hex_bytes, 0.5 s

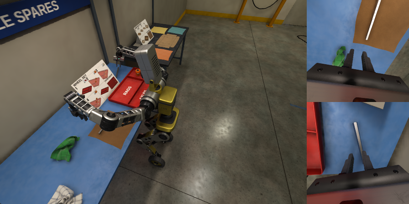R -393 898 1379, -22 97 -1, -97 -22 -3, 26. L -482 802 579, 0 100 0, 94 0 -35, 25. Base. Camera 1005, 0 74 68, 100 0 0

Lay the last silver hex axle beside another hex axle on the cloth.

8AC86E9C0800800800C26800800800800800800C6E800800800
